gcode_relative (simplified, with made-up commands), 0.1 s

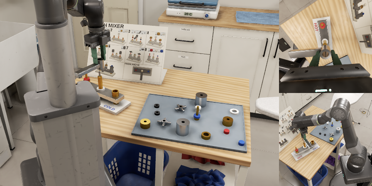R 487 -271 213, 0 -1 -100, 43 -90 1, 37. Base. Camera -660 67 737, 78 -36 -51, -42 -91 0

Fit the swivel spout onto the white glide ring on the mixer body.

G91 G1 X0.8 Y0.6 Z-4.5 A0.1 B-0.1 C0.8 S21.9
